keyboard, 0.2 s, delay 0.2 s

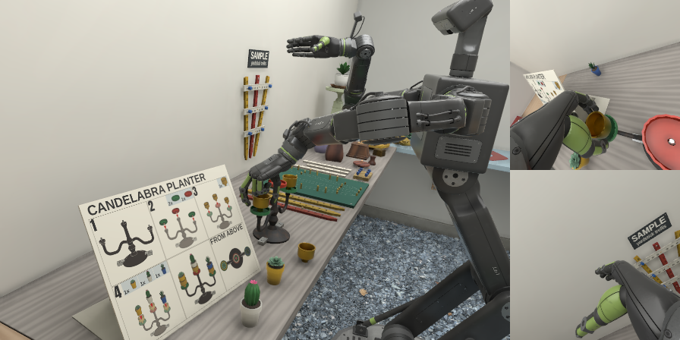R 155 -25 1386, -80 23 -56, -60 -13 79, 96, tips 15 -12 123, 21 106 124, 4 106 125, -13 107 122, -28 104 102. L 51 392 1002, 0 100 0, 97 0 23, 56, tips 15 -12 124, 24 -82 126, 6 -82 125, -10 -40 66, -21 -39 59. Base. Camera 545, 3 29 96, 100 -9 0

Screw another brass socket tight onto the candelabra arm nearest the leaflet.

L> d1 q18 x7 thumb -1 -1 0 index 0 5 0 middle 1 6 0
